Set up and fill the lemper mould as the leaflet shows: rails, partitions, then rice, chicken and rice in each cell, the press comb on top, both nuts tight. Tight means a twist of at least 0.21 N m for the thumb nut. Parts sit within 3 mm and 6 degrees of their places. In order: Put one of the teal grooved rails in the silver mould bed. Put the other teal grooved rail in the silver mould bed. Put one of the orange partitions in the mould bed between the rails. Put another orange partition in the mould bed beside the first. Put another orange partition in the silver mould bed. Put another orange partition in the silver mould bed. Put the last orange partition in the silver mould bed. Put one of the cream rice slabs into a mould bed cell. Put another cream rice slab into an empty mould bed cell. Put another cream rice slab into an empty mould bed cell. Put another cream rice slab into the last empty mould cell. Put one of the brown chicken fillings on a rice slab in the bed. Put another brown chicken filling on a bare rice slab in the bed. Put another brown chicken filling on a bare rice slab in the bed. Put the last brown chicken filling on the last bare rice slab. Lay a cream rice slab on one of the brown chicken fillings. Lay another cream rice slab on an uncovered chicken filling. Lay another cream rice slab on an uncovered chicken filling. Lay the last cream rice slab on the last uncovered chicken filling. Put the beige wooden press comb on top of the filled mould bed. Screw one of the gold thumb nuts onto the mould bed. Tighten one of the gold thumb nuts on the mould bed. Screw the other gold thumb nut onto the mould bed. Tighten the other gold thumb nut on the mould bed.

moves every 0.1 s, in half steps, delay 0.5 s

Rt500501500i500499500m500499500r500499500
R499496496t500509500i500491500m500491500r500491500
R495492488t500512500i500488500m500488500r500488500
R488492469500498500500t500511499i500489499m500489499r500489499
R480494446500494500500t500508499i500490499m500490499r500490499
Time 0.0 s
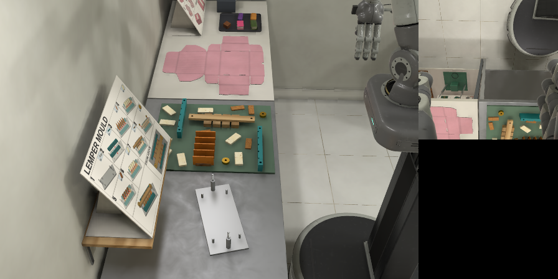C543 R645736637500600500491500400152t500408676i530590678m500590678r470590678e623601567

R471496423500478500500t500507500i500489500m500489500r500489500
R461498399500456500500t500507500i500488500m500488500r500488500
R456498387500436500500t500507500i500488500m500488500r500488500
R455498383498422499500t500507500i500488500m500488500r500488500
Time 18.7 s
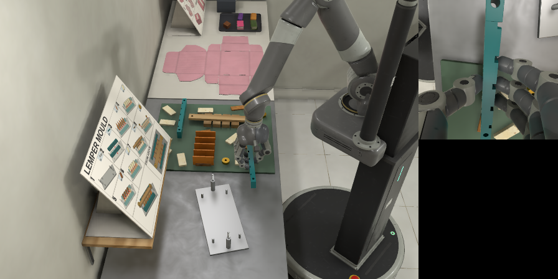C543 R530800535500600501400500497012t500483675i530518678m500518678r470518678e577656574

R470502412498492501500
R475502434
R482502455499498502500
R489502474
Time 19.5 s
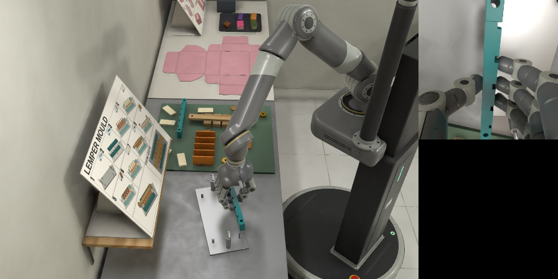C543 R514801493500600500402500481012t500483675i530518678m500518678r470518678e561672554

R502500501498500501500
R503504503497500503500
R505508504497498503500
R501510502
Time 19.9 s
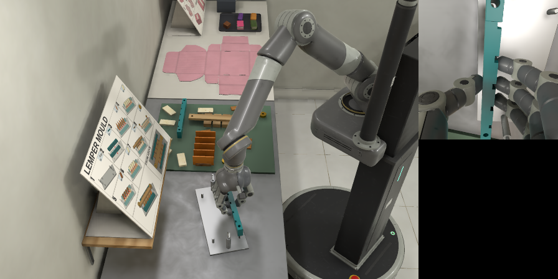C543 R513801491500600500402500481012t500483675i530518678m500518678r470518678e561673553

R499510502
R500510500
R502510501
R501512502
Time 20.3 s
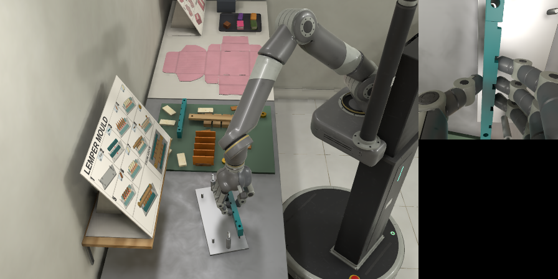C543 R514802491498600499402498480012t500483675i530518678m500518678r470518678e561672554

R499512502
R499510502
R499510502
R499510502
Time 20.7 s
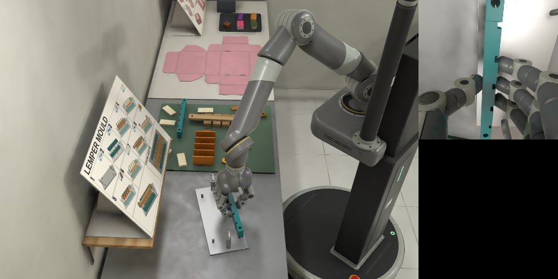C543 R514805491498600498402498480012t500483675i530518678m500518678r470518677e560673554

R499510502
R501508502
hold
R499498502
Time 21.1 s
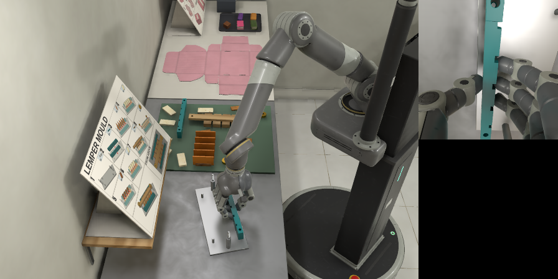C543 R514808491498600498402498480012t500483675i530518678m500518678r470518677e559674553

hold
hold
hold
hold
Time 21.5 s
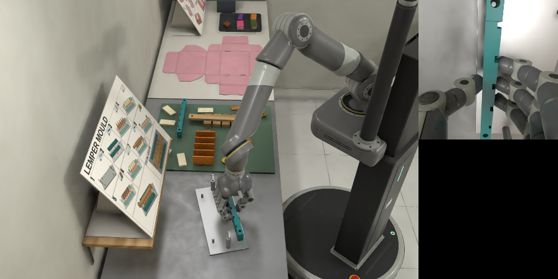C543 R514809491498600498402498480012t500482675i530518678m500518677r470518677e559675553

hold
Rt500509497i500494498m500495499r500495499
R501498502t500501500i500499500m500499500r500499500
R501496502t500499500i500501500m500501500r500501500
R499492502t500498500i500503500m500503500r500503500
R499488502t500497499i500504499m500504499r500504499
R502484501t500492500i500507500m500507500r500507500
R502480501t500489500i500507500m500507500r500507500
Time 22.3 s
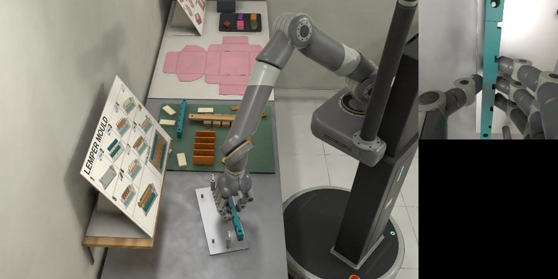C543 R514808491498600498402498480013t500482675i530519678m500518678r470518678e559675553

R500474500t500491500
R498458508t500495500i500503500m500503500r500503500
R494442519
R482436549500502500500m500501500
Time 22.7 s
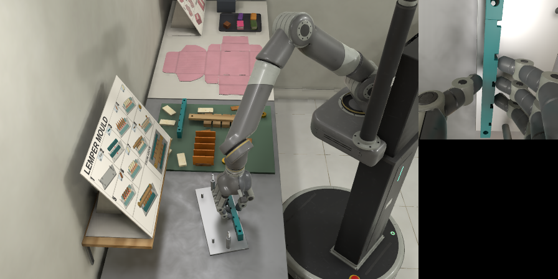C543 R514807491498600498402498480019t500479676i530522678m500521677r470521677e560674554

R471442579
R462464601501504498500
R459484611501506498500
R459496613501506498500
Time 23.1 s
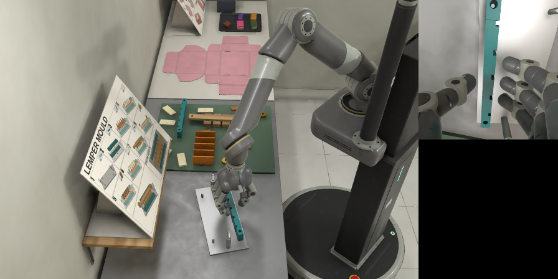C543 R513799492498600498402498480035t500470676i530528678m500528678r470527678e564669557

R458498615502506501500
R458500615502508501500
R458500615501508498500
R458500615501508498500
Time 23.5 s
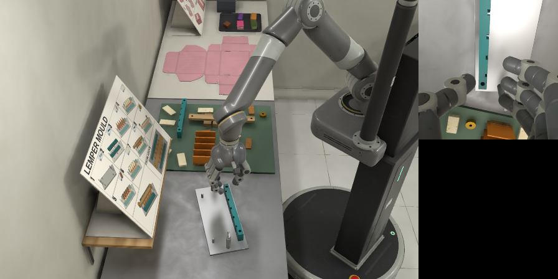C543 R506789514498600498401498483035t500470676i530528678m500528678r470528678e568663568

R458500615502508501500
R459500613502508501500e494514550
R459502613501508498500
R458502615501508498500
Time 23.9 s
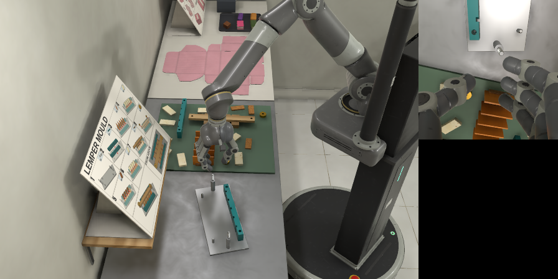C543 R498789536498600499401498488035t500470676i530528678m500528678r470528678e568663579

R459502613502508501500
R459504611502508501500
R459506613500508500500
R458506615500508500500
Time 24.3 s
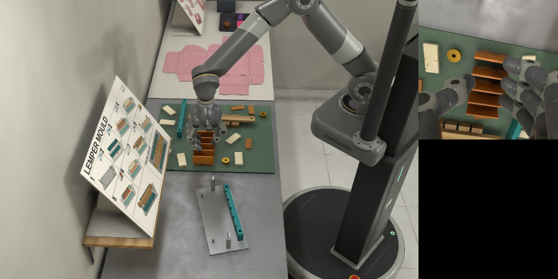C543 R488789561499600499400499494035t500470676i530528678m500528678r470528678e567666590

R460508615502508501500
R459512613502506501500
R460514609502504501500
R466516596500504500500
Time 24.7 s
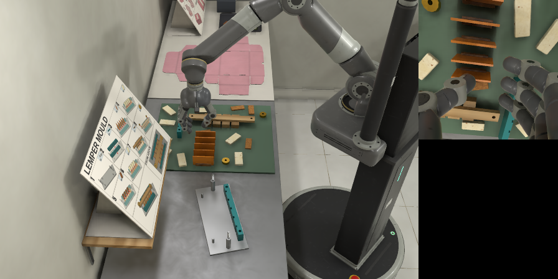C543 R479789586500600499400500500035t500470676i530528678m500528678r470528678e564672600

R473516578
R480518553
R487518530
R494510513
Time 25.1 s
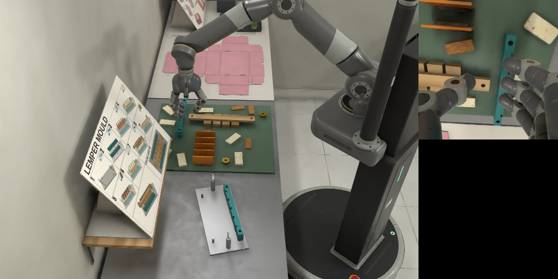C543 R470791611500600500400500505035t500470676i530528678m500528678r470528678e559683608

hold
hold
hold
R502518499
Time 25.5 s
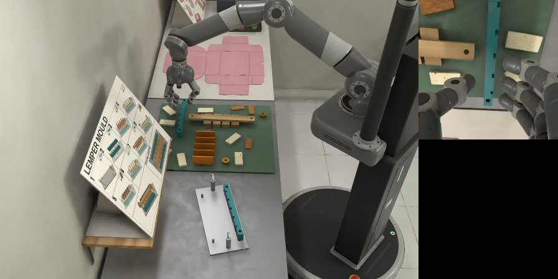C543 R465796627500600499400501506035t500470676i530528678m500528678r470528678e556691612

R504538499
R502546499
R500542500502502501500
R500534500
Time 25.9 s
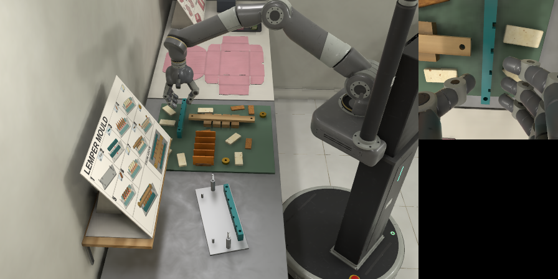C543 R465796627500600500400500506035t500470676i530528678m500528678r470528678e555692612

R500524500499500502500e499512510
Re503506511
R502504501
hold
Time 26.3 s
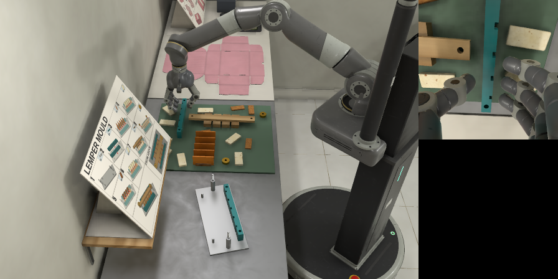C543 R465804627500600500400500506035t500470676i530528678m500528678r470528678e554695613

hold
Rt500504500i500496500m500496500r500497500
Rt500505500i500495500r500496500
Rm500496500
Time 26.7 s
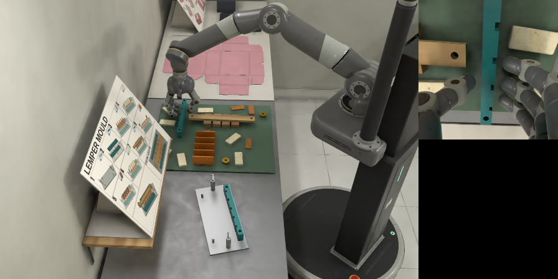C543 R465808627500600500400500507035t500470676i530528678m500528678r470528678e554697614

Rt500505500i500495500m500496500r500496500
Rt500505500i500495500m500496500r500496500
Rt500505500i500495500m500496500r500496500
Rt500505500i500495500m500496500r500496500
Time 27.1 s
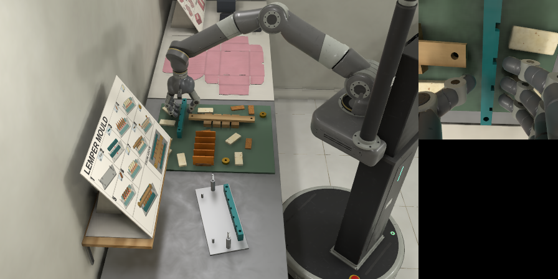C543 R465808627499600500400499507031t500472676i530526678m500526678r470526678e554697614

Rt500505500i500495500m500496500r500496500
Rt500505500i500495500m500496500r500496500
Rt500499500i500500499m500496500r500496500
Rt500502499i500498499m500501500r500501500
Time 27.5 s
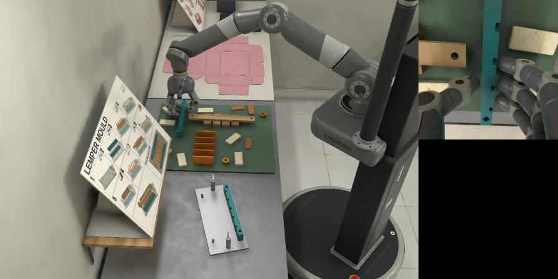C543 R465808627499600500400499507021t500477676i530520678m500521678r470521678e554697614

Rt500508497i500495498m500497499r500498499
Rt500516494i500491498m500494498r500495498
Rt500520491i500489496m500490496r500491496
Rt500519492r500491497
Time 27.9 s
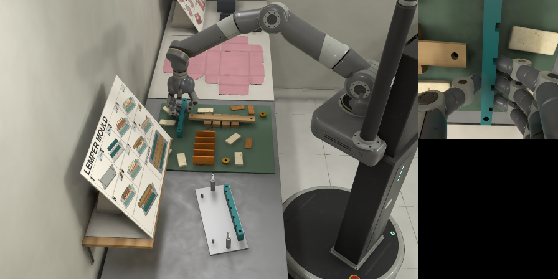C543 R465808627499600500400499507015t500480676i530518679m500518678r470518678e554697614

R500498500i500488496r500490497
R500494500
R500486500
R501474498
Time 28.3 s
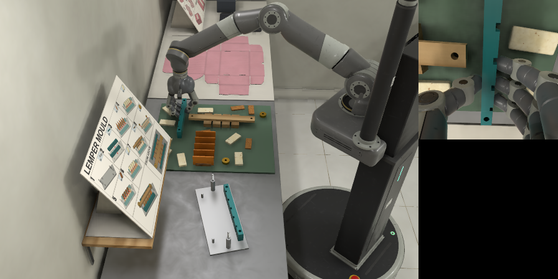C543 R465808627499600500400499507013t500482675i530518678m500518678r470518678e554697614

R503456488
R505438474500496500500
R511432443500484500500
R517434413501468498500
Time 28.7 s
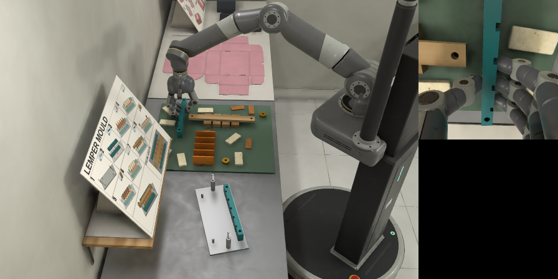C543 R465807627499600500400499507013t500482675i530517678m500518678r470518678e554696614

R521444394501452498500
R523456386500440500500
R524466382498430499500
R523472380499422498500
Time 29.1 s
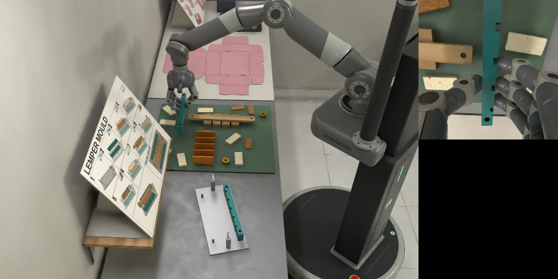C543 R466795621499600500400499501013t500482675i530517678m500518678r470518678e557687611

R523478380501414498500
R523484378501410498500e502488478
R525488380499408498500
R524490382499406498500
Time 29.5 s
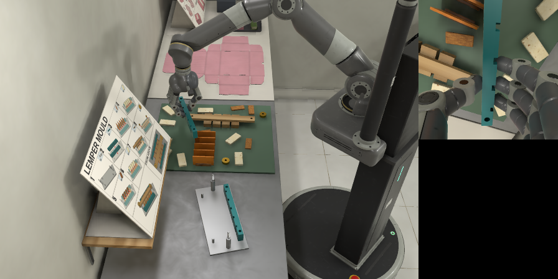C543 R471785596499600500409499458013t500482675i530517678m500518678r470518678e562676603

R522494381500404500500
R522496381498404499500
R522498383498404499500
R524500384500404500500
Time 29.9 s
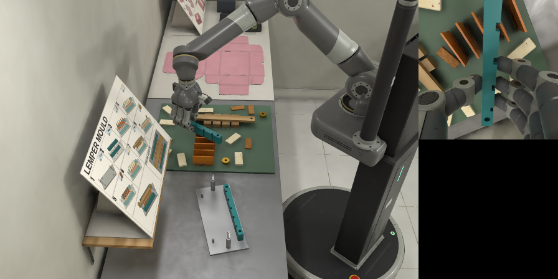C543 R476782569500600500456500410013t500482675i530517678m500518678r470518678e562673597

R525500380500404500500
R523500378498406499500
R523500378498410499500e473528450
R523500378500414500500e473530444
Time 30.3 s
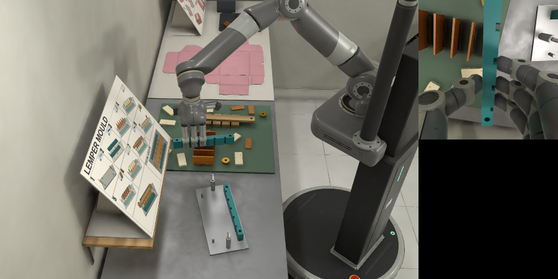C543 R481781543500600500528500404013t500482675i530517678m500518678r470518678e559674590

R525506378500420500500e475532436
R525516380500426500500e477536431
R523536386499436502500
R520554397499446502500
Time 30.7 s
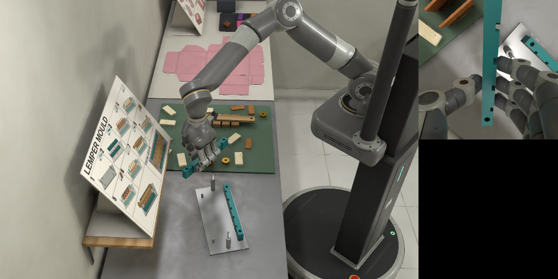C543 R486781516500600500584500446013t500482675i530517678m500518678r470518678e554679580

R516564423500464500500
R509564448499482502500
R503552474498492501500
R502536492
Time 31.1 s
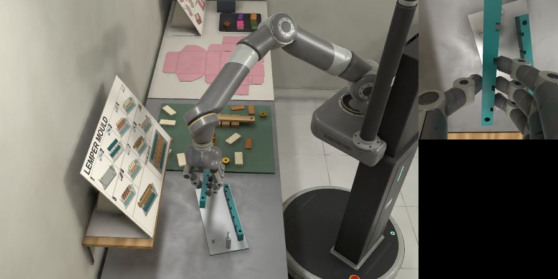C543 R492787487500600500600500505013t500482675i530517678m500518678r470518678e548687565

R500518500
hold
hold
R499498502
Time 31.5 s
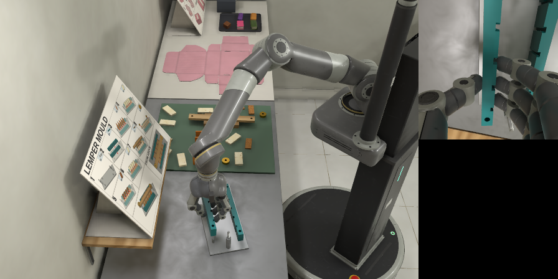C543 R493799477500600500598500519013t500482675i530517678m500518678r470518678e545697555

hold
hold
R499500502502500501500t500517493r500490496
R499504504502502499500
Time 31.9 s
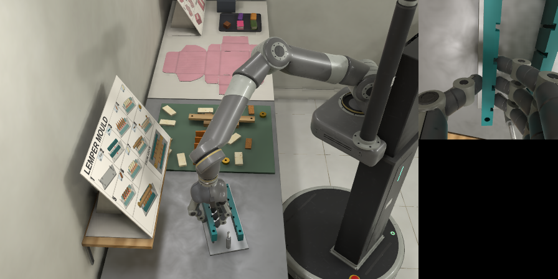C543 R493801477500600500598500519013t500482675i530517678m500518678r470518678e544698555

R499508502503502497500
R498510501
R500512500
R500510500
R502510501
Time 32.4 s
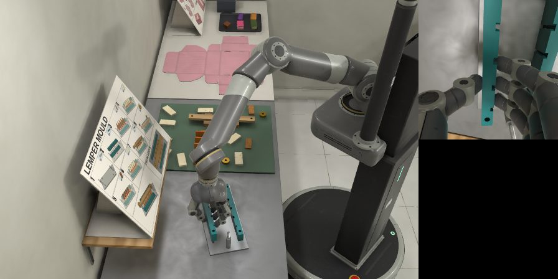C543 R493801477500600500598500519013t500482675i530517678m500518678r470518678e544699554

R502512501
R500514500
R500498500
hold
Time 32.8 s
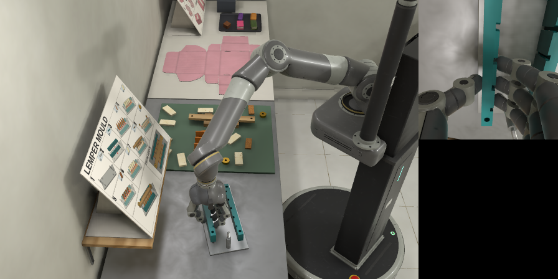C543 R493804477502600501598498518013t500482675i530517678m500518678r470517677e544700553

R502498499
hold
hold
hold
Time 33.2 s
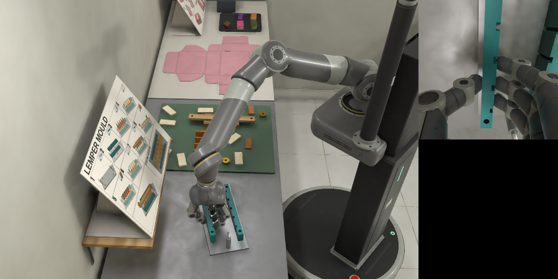C543 R493804478502600501598498518012t500482675i530518679m500517677r470517677e543701554

hold
R500502500
R500504500
R500504500
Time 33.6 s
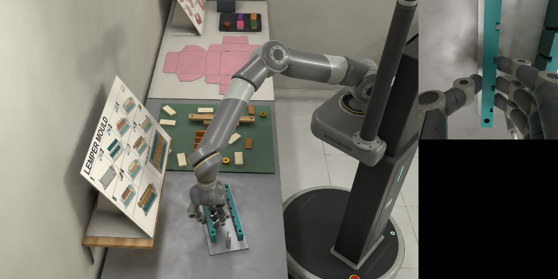C543 R493805477502600501598498518012t500482675i530517679m500518677r470518677e544700553

R500504500
R500504500
R500504500
R500504500
R500504500
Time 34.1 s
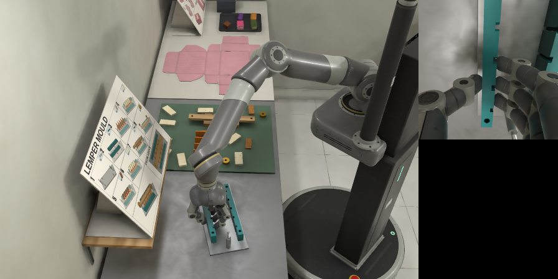C543 R493805477502600501598498518012t500482675i530517679m500518677r470518677e543701553

R500504500
R500504500i500487495
R500506500
R500506500
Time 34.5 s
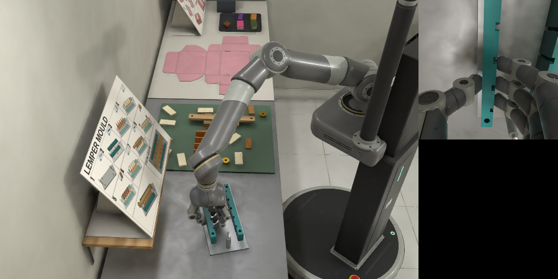C543 R493806477501600501598498518013t500482675i530517679m500518677r470518677e543701553

R500504500
R499502502
R499502502
hold
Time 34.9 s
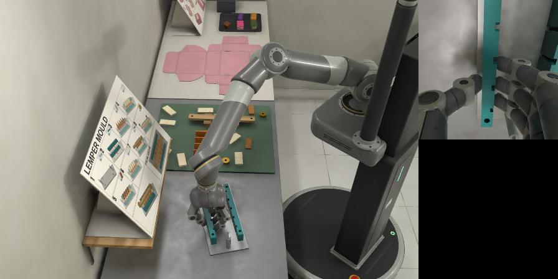C543 R493807477501600501598498518013t500482675i530517678m500518677r470518677e543702553

R500502500
R500504500
hold
hold
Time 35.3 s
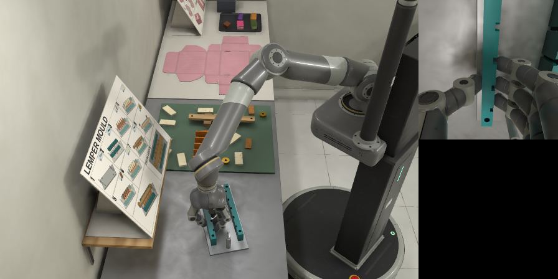C543 R493808477501600502598498518013t500482675i530517678m500518677r470518677e543702552

hold
R500500500
R501500502
R502500501
R501498498
hold
R500500500
R500502500
R500502500
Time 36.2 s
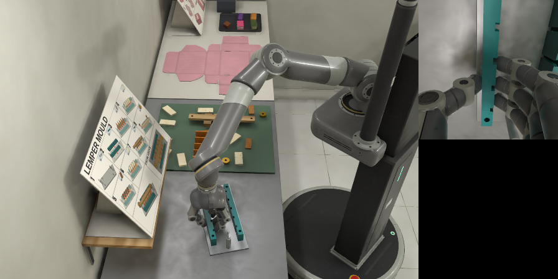C543 R493808477501600502598498518013t500482675i530517678m500517677r470518677e543702552

R500504500
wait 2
R496500499
R496500501
R498500501
R497498503
hold
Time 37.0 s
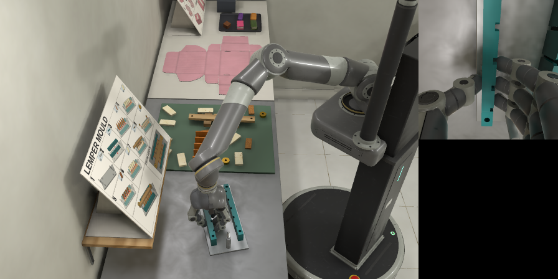C543 R493808477501600502598498518012t500482675i530517678m500517677r470518677e543703552

R498500501
R500502500
hold
R499504502
R498504501
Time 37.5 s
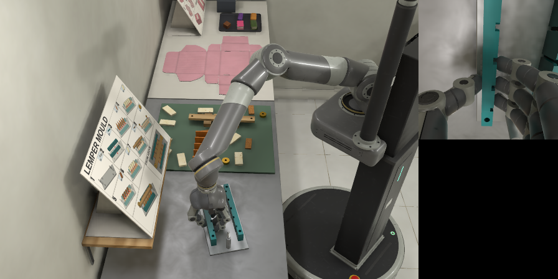C543 R493808477502600502598498518013t500482675i530517678m500518677r470518677e543703552

R499500504
R501500504t500516494
R499502502
R498502501
R498504501
R500506500
hold
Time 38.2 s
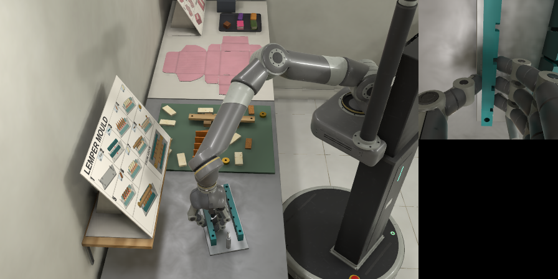C543 R493808477501600502598498518013t500482675i530517678m500517677r470518677e543702552

R499504502
R501502502
R503502503
R504500501
R502498501
R502500499
R502498499
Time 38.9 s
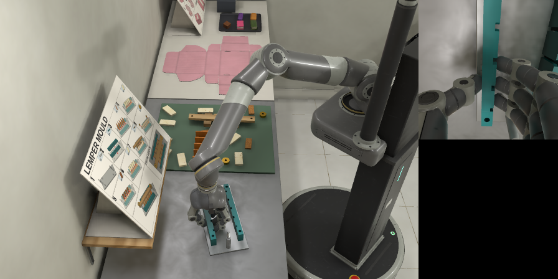C543 R493808477501600502598498518013t500482675i530517678m500517677r470518677e543702552

R503496497
R501500496
R501502498
R501504498
hold
